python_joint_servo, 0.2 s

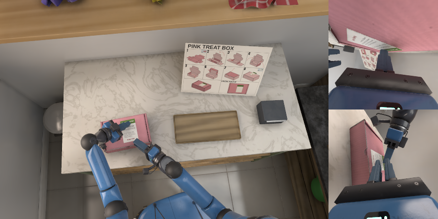R joints -29 -4 112 11 -31 90, 544 65 119, 81 55 -21, 27 -3 96, 14. L joints 5 27 81 51 -89 -66, 654 87 96, 28 -76 -59, 94 35 0, 0. Torso joints 642. Base. Camera 298 4 1292, 30 -9 -95, -32 -95 0
right.servo_j([-0.505, -0.070, 1.957, 0.189, -0.533, 1.569])
right.gripper.move(0.014)
left.servo_j([0.080, 0.479, 1.416, 0.893, -1.547, -1.143])
left.gripper.move(0.000)
torso.move(0.642)
base.move(0.000, 0.000, 0.000)

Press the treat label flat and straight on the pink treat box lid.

right.servo_j([-0.503, -0.087, 2.077, 0.166, -0.633, 1.597])
left.servo_j([0.091, 0.416, 1.537, 0.895, -1.592, -1.105])
